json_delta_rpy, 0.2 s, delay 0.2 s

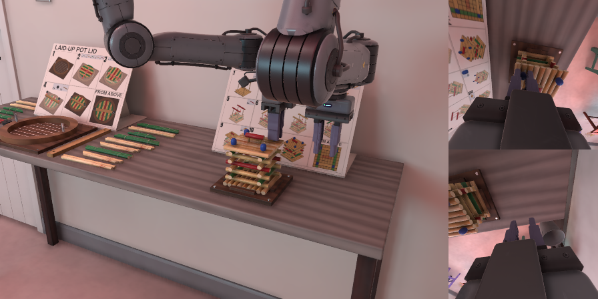R 247 -212 156, 0 0 -100, 0 -100 0, 26. L 327 -62 139, 0 0 -100, -100 0 0, 14. Base. Camera -629 -400 501, 83 42 -38, 46 -89 1

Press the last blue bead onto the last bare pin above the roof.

{"left": {"position": {"x": 0.3, "y": -0.3, "z": 0.8}, "grip": 0.27}}
